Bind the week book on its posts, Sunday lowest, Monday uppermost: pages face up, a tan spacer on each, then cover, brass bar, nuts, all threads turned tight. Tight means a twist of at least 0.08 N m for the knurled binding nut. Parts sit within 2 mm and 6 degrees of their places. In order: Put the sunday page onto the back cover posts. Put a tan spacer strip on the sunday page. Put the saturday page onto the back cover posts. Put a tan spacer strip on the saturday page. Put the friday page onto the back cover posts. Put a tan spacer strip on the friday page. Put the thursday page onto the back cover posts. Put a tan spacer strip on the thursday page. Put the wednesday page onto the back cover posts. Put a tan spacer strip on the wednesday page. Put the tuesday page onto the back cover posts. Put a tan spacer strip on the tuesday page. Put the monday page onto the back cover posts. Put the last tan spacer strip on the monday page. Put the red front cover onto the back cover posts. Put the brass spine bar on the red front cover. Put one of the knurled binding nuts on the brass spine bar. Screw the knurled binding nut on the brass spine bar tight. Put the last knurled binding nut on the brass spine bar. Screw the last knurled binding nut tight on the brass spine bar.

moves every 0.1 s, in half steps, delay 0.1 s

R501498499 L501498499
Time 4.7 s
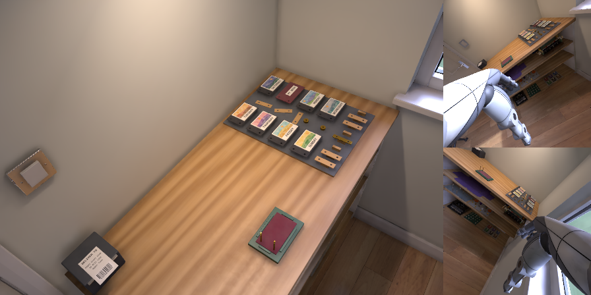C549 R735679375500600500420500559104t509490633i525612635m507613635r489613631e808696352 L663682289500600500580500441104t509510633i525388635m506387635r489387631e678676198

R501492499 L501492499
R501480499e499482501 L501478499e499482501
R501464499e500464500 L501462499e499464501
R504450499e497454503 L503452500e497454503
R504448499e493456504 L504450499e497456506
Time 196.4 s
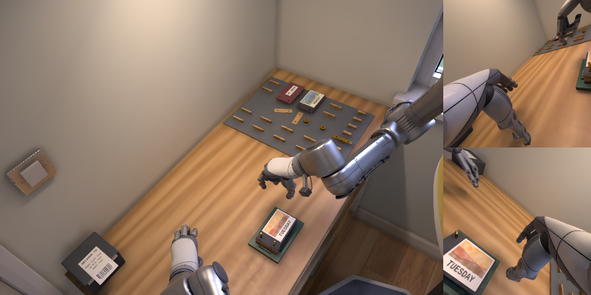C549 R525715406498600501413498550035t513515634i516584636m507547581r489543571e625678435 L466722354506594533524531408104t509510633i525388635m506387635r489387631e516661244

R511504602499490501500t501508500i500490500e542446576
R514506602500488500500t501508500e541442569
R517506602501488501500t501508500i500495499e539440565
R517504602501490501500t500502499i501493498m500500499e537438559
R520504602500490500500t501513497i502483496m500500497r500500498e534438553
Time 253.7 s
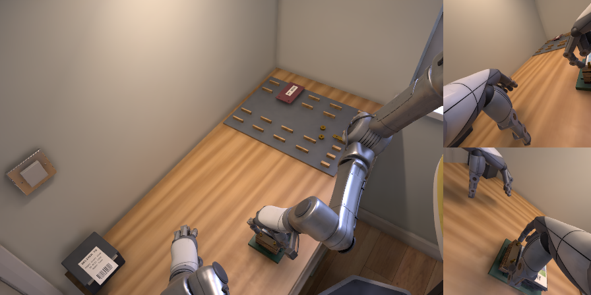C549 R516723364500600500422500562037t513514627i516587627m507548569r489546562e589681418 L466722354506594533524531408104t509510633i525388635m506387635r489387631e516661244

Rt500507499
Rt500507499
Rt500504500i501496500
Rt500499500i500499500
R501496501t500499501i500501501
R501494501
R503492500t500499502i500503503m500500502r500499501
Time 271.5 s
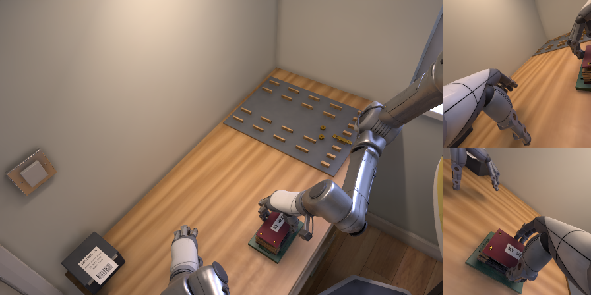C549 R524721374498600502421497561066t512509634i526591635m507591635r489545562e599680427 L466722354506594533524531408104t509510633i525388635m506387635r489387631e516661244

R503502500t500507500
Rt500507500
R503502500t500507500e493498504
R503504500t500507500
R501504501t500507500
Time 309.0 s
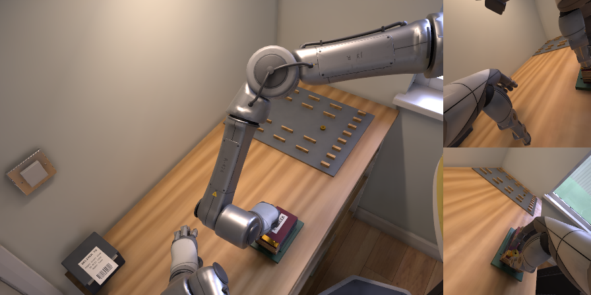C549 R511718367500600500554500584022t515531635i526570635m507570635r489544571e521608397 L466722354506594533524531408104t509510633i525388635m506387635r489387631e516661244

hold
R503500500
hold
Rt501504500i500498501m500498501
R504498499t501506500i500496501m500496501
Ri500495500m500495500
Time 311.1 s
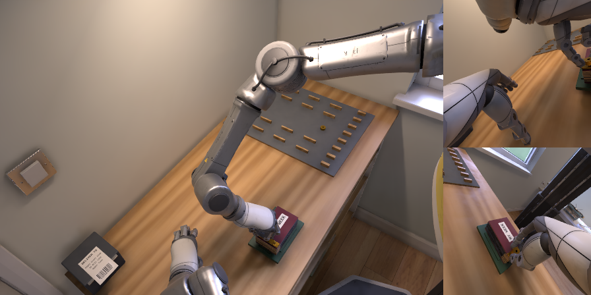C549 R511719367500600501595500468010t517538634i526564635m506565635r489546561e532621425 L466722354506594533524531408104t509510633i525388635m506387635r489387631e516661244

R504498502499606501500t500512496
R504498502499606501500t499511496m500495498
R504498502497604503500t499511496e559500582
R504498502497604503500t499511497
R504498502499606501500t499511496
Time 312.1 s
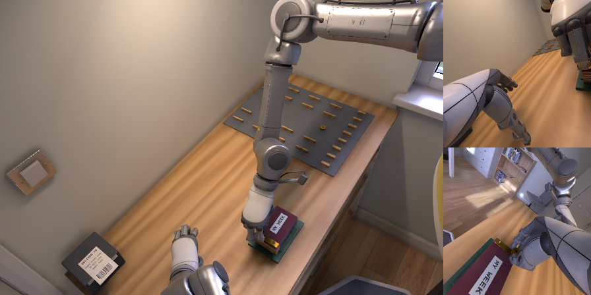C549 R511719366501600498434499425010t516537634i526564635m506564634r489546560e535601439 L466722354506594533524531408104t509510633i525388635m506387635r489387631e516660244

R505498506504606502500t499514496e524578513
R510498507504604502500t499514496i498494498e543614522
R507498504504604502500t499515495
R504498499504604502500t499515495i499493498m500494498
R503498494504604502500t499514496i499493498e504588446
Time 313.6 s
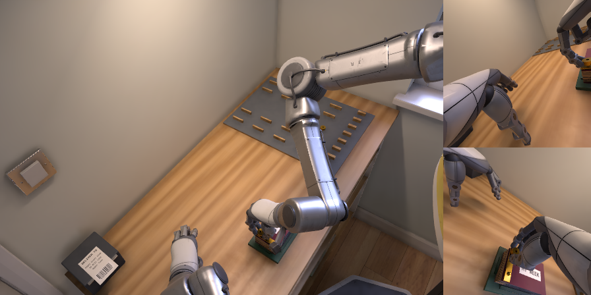C549 R511719367500600500429500571013t516536634i526565635m507565635r489546560e543638430 L466722354506594533524531408104t509510633i525388635m506387635r489387631e516660244

R501486501500452500500t500499500i500501500m500501500e488448528
R503490503500424500500i500501500m500501500e492432544
R503496503500404500500t499497500i500504500m500504500e497422555
R503498503497398500500i500503500m500503500r500500501e501418554
R504498502497396500500r500499502
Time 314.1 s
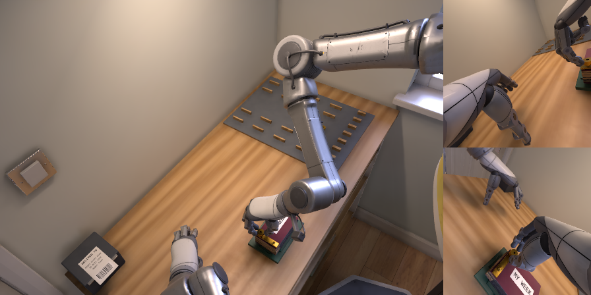C549 R511717367500600501401500515019t516534634i526568635m507569635r489546560e541620441 L466722354506594533524531408104t509510633i525388635m506387635r489387631e516661244

R504498502499394499500t500498500m500501500r500498505e509430541
R503498503499396499500i500501500r500498507e506438530
R500496503499396499500r500499506
R503498503499396499500r500499505
R503498503499396499500r500500503
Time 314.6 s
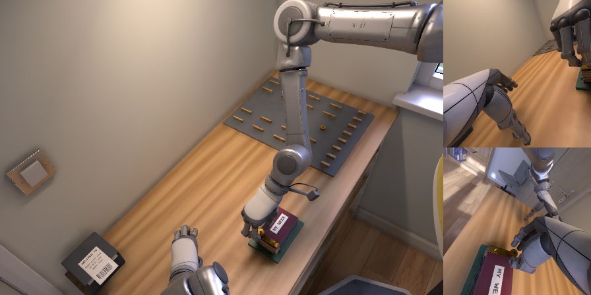C549 R511717367499600501432500427023t515531634i526570635m507570635r489544568e543606448 L466722354506594533524531408104t509510633i525388635m506387635r489387631e516660244

R500498503497396497500r500500502
R500498503500396497500
R500498500500396497500r500500501
R499498499500396497500
R500498497500396497500
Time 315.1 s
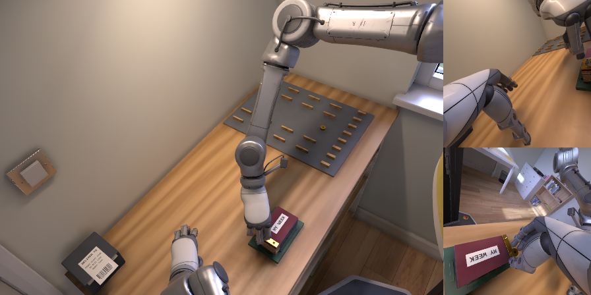C549 R511717368499600500523501403023t515531634i526570635m507570635r489544571e538609441 L466722354506594533524531408104t509510633i525388635m506387635r489387631e516660244

R500498497501398499500
R500498497501396499500
R500496497501396499500
R502498496501396499500
R502498496501396499500
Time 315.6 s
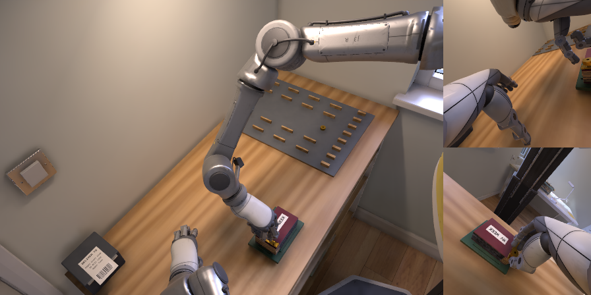C549 R511717368499600500593500464023t515531634i526570635m507570635r489544571e526610418 L466722354506594533524531408104t509510633i525388635m506387635r489387631e516660244

R503498497501396499500e477506414
R503498497503396500500e488512435
R503498497501396501500
R503498497501396501500e487492443
R503502497503410500500
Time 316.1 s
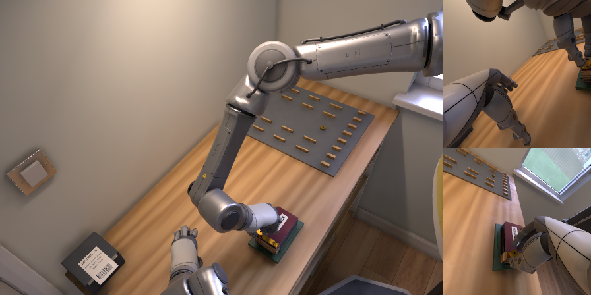C549 R511717367500600499576501565023t515531634i526570635m507570635r489544571e522608401 L466722354506594533524531408104t509510633i525388635m506387635r489387631e516660244

R503510497503434500500e497500467
R501510499500460500500
R503506500500482500500
hold
hold
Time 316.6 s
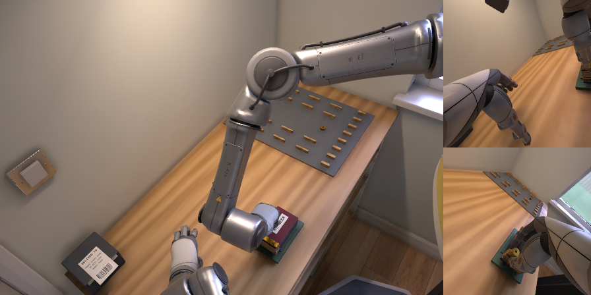C549 R511719367500600500550500586023t515531634i526570635m507570635r489544571e521608396 L466722354506594533524531408104t509510633i525388635m506387635r489387631e516660244

hold
R506498500500502500500t500502500i499497500m500497500
Rt501504500i499495500m500495500
R504500502500502500500i500495500m500495500
R503500500500502500500t501504500i500496500m500496500
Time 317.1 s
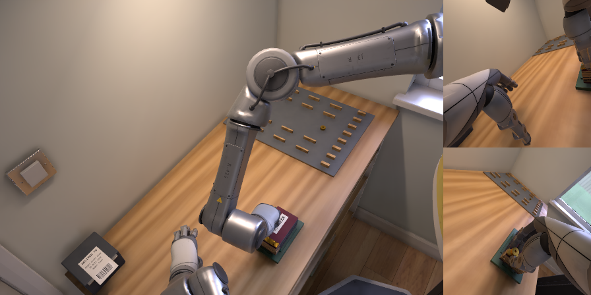C549 R511719367500600500551500586015t516534634i525566636m507566635r489544571e521608396 L466722354506594533524531408104t509510633i525388635m506387635r489387631e516660244

R503498500500504500500t500501499i500499499m500499499
R501498501500504500500t501509497i499495498m499495498r500500498
R501498501500506500500t501516495i498492497m499493496r500500497
R503498500500512500500t501518494i498490497m499492496r500500497
R503498503499528501500t501517494r500500497
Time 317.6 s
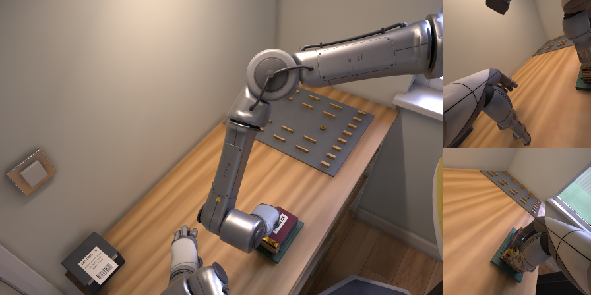C549 R511719367501600500557499582010t517538633i525565635m506563634r489544569e521609397 L466722354506594533524531408104t509510633i525388635m506387635r489387631e516660244

R503498503499548501500t501517494i498489496r500500497
R503498503500574500500t501516495m500494498r500500497
R503498503500594500500t501516494r500500497
R503498503499604501500t501519493i498489496m500493497r500501497
R503498503499606501500t501520493i498488496r500501497
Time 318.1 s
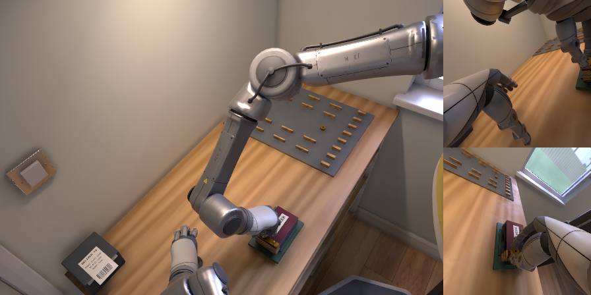C549 R511719367500600501597500525009t517538633i525565635m506562634r489544564e525616409 L466722354506594533524531408104t509510633i525388635m506387635r489387631e516661244

R503498503499606501500t501520493m500492497r500501497
R503498503499606501500t500519493m500493497r500501498
R504498504499604501500t500518493e543514589
R506498503497604500500t500516495i498489497m500494498r500502499
R504498502497606500500t500515495i498490497m500495498
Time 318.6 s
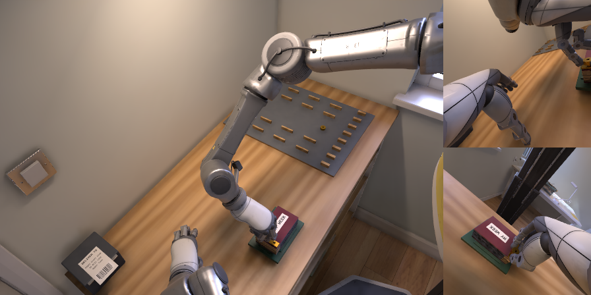C549 R511719367501600501567500426009t516537634i525564635m506562634r489547560e536620432 L466722354506594533524531408104t509510633i525388635m506387635r489387631e516660244

R504498502499606501500t499514495i499491497
R504498502500606503500t499513496i499492498m500497499
R504498502497606503500t499511497
R506498500497606503500t499510497i498493498m500498499
R506498497499604501500t498509497i498494497
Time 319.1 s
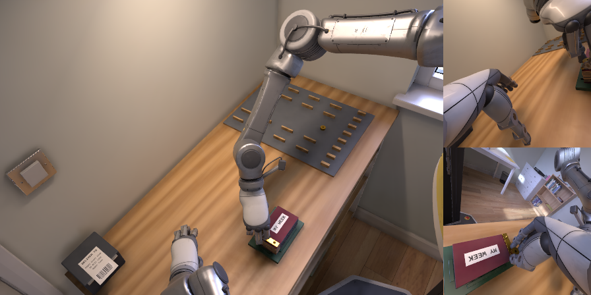C549 R511719368501600501474501403010t516537634i526564636m506563635r489547560e547615450 L466722354506594533524531408104t509510633i525388635m506387635r489387631e516660244

R506498492499604501500t498507498i499495498m500498499e428398441
R503496492497604503500t498507498m501499500e429426422
R501496501500606503500t499511496i499495498m501498499e469486458
R504498502503606503500t499513496e511556503
R508500506504606502500t499513496i499493498m500497499e538604522
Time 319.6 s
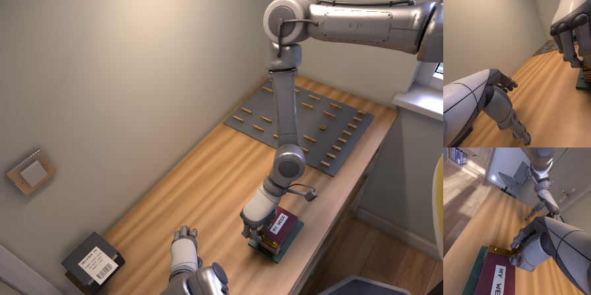C549 R511718366500600498409500459011t516536634i526564635m507563635r489547560e537606440 L466722354506594533524531408104t509510633i525388635m506387635r489387631e516660244

R508500506503604500500t499515496i499492498m499495499
R504500502503604500500t499517495i498491497m499494498
R504498496504606502500t499515495e501586449
R503498494504606502500t498512496i498493497m500496498
R504498496504598502500t498510497i499494498m500498499e504576444
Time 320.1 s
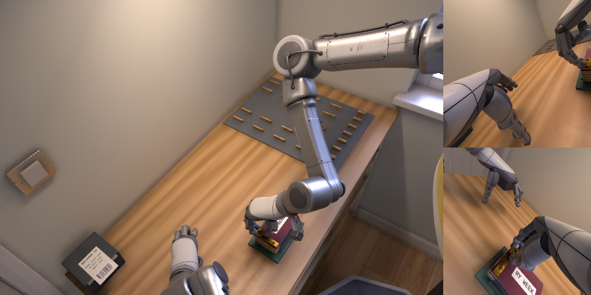C549 R511719367500600499415501553010t516537634i526564635m506562635r489547560e542632434 L466722354506594533524531408104t509510633i525388635m506387635r489387631e516660244

R506498497503560500500t498509497
Rt498508497m500498499
R503498500501504501500t497507498i498495499m500499500
Rt497505499r500499501
Rt497507498
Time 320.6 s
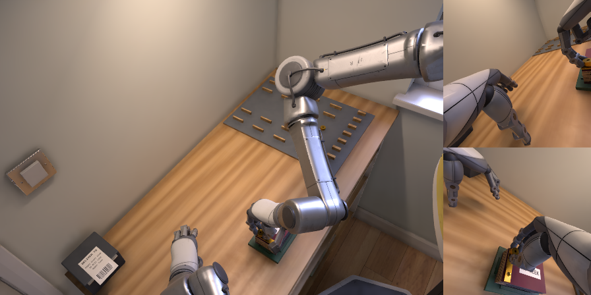C549 R511719367500600500433500574011t516536634i525564636m507563635r489546561e542638429 L466722354506594533524531408104t509510633i525388635m506387635r489387631e516660244

R503498500500498500500t498506498i499496498
R503498500500494500500t499502499i500499499m500499499r500501499
R503496500500486500500t500499500i501500500m500501500
R501490501500476500500i500501500
R501486501500462500500t500499500m500501500e492462524
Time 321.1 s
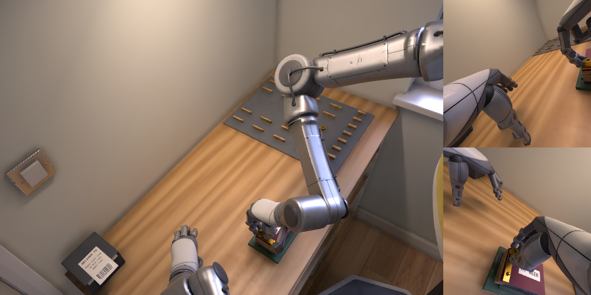C549 R511718367500600500425500567014t516535634i526566636m506564636r489547560e542635430 L466722354506594533524531408104t509510633i525388635m506387635r489387631e516660244

R501490501500436500500t500499500i500501500m500501500e490440537
R501496501499410501500t500497500i500503500m500503500e496426548
R503498503497398500500i500504500m500504500
R506498503499396499500e506422550
R504498504499396499500i500502500m500503500r500498505e520442553
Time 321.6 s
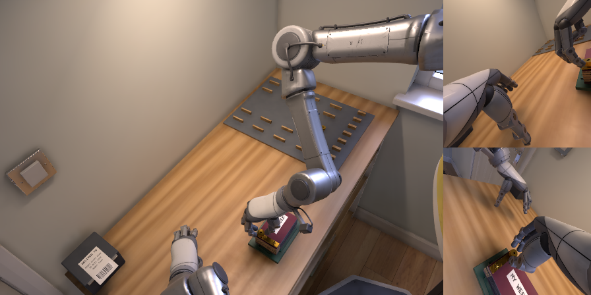C549 R511717367500600501400500493021t515532634i526569635m506568635r489547560e541617441 L466722354506594533524531408104t509510633i525388635m506387635r489387631e516660244

R503498503499396499500
R501498501497396500500r500499506
R500498503499396499500t500499500r500499506
R500498503499396499500r500499505
R501498501499396499500r500498504
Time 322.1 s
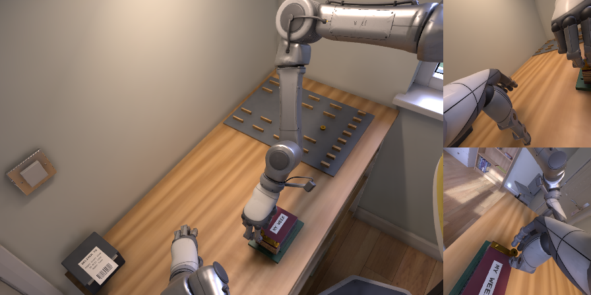C549 R511717367499600501450500414022t515531634i526570635m507570636r489544569e544607449 L466722354506594533524531408104t509510633i525388635m506387635r489387631e516660244

R500498503499396499500r500499502e491516484
R499498501500396497500
R499498501500398497500
R499498499500398497500
R500498497501398499500
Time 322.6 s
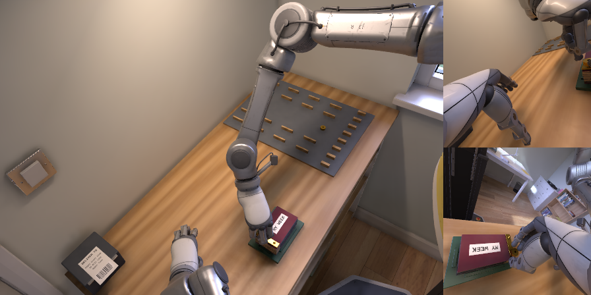C549 R511717368499600500551500414023t515531634i526570635m507570636r489543571e537610439 L466722354506594533524531408104t509510633i525388635m506387635r489387631e516660244

R500496494501396499500
R502498496501396499500
R500498497501396499500
R502498496501396499500
R502498496503396500500e474506412
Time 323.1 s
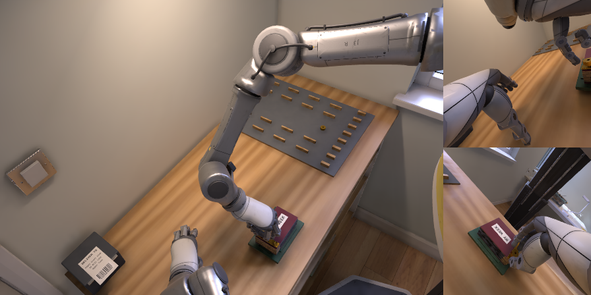C549 R511717368500600499599500485023t515531634i526570635m507570636r489543571e525610415 L466722354506594533524531408104t509510633i525388635m506387635r489387631e516660244

R503498497503396500500e481506422
R503498497503396500500e486502433
R503498497503396500500
R503500497503402500500e490492449
R503506497501424501500e497506470
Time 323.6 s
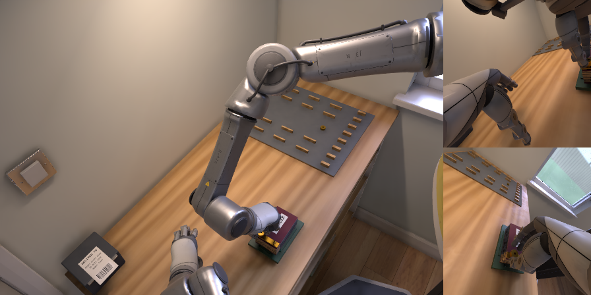C549 R511717367500600500564500577023t515531634i526570635m507570636r489543571e522608399 L466722354506594533524531408104t509510633i525388635m506387635r489387631e516660244

R503510497500450500500
R504508499500476500500
hold
hold
R501498499500500500500
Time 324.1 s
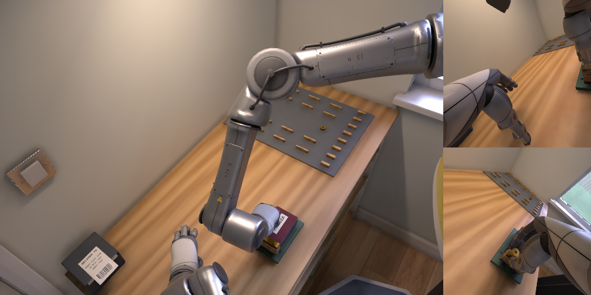C549 R511719367500600500551500586023t515531634i526570635m507570636r489543571e521608397 L466722354506594533524531408104t509510633i525388635m506387635r489387631e516660244

hold
Rt500501500i500498500m500498500
Rt501504500i500495500m500495500
Ri500495500m500495500
Rt501504500i500495500m500496500
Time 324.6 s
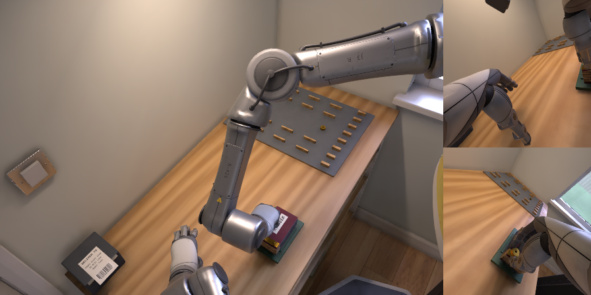C549 R511719367500600500551500586016t516534634i526566635m506566636r489543571e521609397 L466722354506594533524531408104t509510633i525388635m506387635r489387631e516660244

R503498503500502500500t501503501
R503498503500504500500t501508497i499495498m500495497r500500499
R501500501500504500500t502519493i498491496m500490495r500500497
R501500501500506500500t502520492
R503498500500512500500t501518494r500500497
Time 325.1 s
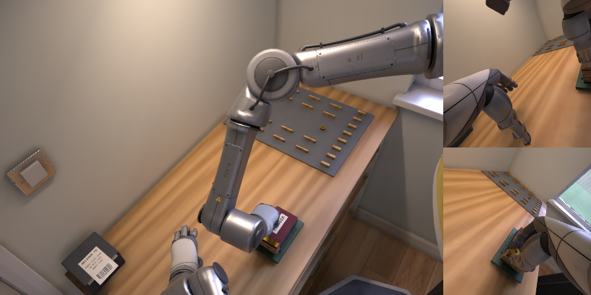C549 R511719367500600500555500584010t516537633i526563635m507564635r489543568e522609397 L466722354506594533524531408104t509510633i525388635m506387635r489387631e516660244

R504498502500528500500t501519493i498491497m499490496r500500497
R504498502500550503500t501519493r500500497
R501498501500576503500t501519493r500500497
R501498504500594500500t501518494m500491496r500501497
R501498504497602500500t501516494r500501497
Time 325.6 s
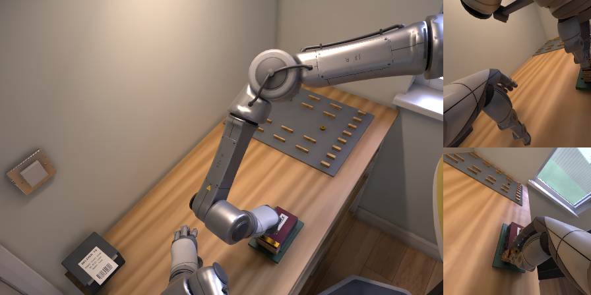C549 R511719367500600501590500543010t516537633i525563635m506563635r489544564e524615406 L466722354506594533524531408104t509510633i525388635m506387635r489387631e516660244

R503498503499604501500t501516494i499492497r500501497
R503498503499604501500t501515495i499493498m500492497r500501498
R503498503499604501500t500515495
R504498502499604501500t500515495r500502499
R504498502499606501500t500514496
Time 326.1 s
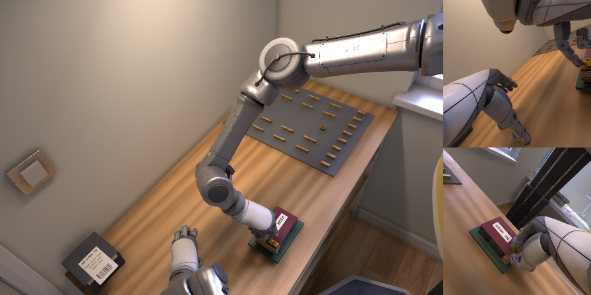C549 R511719367500600502581501441010t516537634i526563635m507563635r489546561e534621428 L466722354506594533524531408104t509510633i525388635m506387635r489387631e516660244

R504498502497606503500t500513496i498494498m499493497
R504498502497606503500t500513496i499495498e556498585
R504498502497606503500t500512496m499494497
R504498502499606501500t500511497
R504498502499604501500t500511497m500494498
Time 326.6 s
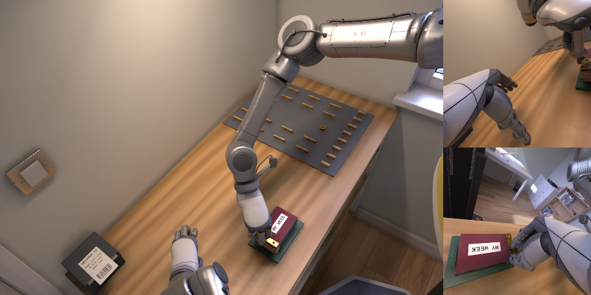C549 R511719368501600501504501400010t516537634i526563635m506564635r489547560e547619448 L466722354506594533524531408104t509510633i525388635m506387635r489387631e516660244

R504498496499604501500t500512496
R506496492497602503500t500512496m500493497e424394437
R504494493497600503500t500512496e426418419
R500496500500602503500t500513496m500494497e467482457
R501498504503604503500t500513496e507548499
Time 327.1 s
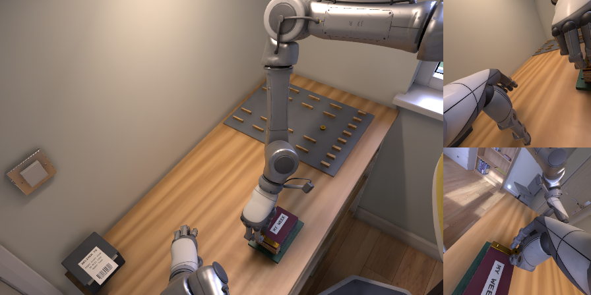C549 R510719366501600498420499440010t516536634i526563635m507563635r489547560e535601438 L466722354506594533524531408104t509510633i525388635m506387635r489387631e516660244

R507500507504604502500t500513496e537600525
R508500506504604502500t500513496e538616511
R507498502503606500500t500513496i499496499e520604478
R504498499503604500500t500513496e506588453
R503498494504604502500t500513496e504586444
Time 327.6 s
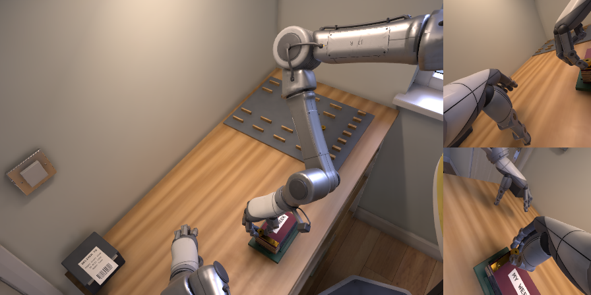C549 R511719368501600499406501533010t516536634i526563635m507563635r489547560e541627437 L466722354506594533524531408104t509510633i525388635m506387635r489387631e516660244

R504498496504600502500t500513496e506580442
R506496497504564502500t500513496
R504498499503524500500t500512496
R503498500501504501500t500512496
Rt500512496m500494498
